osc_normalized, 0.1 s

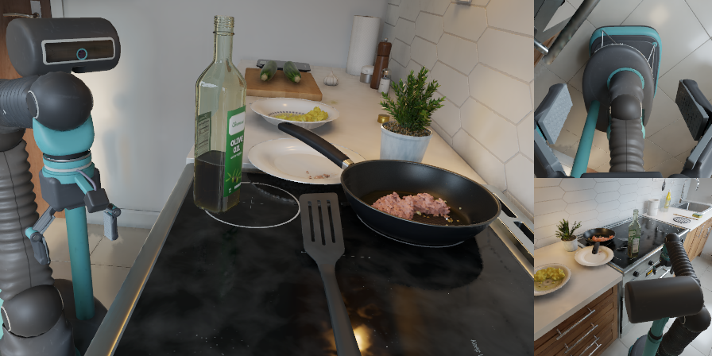R 365 6 843, 3 1 -100, 3 -100 -1, 96. Camera 984 -213 1250, -65 65 -40, 68 73 8

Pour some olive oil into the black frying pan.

[-0.020, 0.045, 0.064, 0.022, -0.068, 0.070, -1.00]
